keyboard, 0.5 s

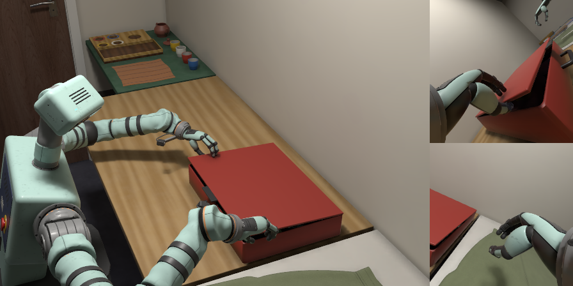R 89 901 1066, 21 89 41, 94 -30 16, 26, tips 13 20 104, 18 58 106, 4 59 105. L -39 1004 1606, 52 77 -38, -67 64 38, 25, tips 13 -21 104, 18 -58 105, 3 -59 105. Base. Camera 1882, -1 51 86, 100 2 0

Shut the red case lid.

R> x1 L> a4 r2 w8 x1 thumb 1 0 0
